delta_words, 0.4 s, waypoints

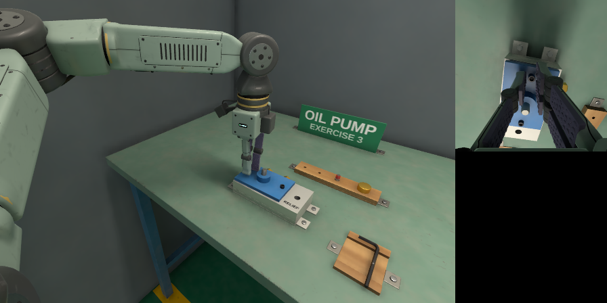R 49 307 440, 0 100 0, 48 0 88, 13. Camera 373, 0 52 85, 100 1 0

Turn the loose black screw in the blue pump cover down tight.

R left 1 cw 36 close 13
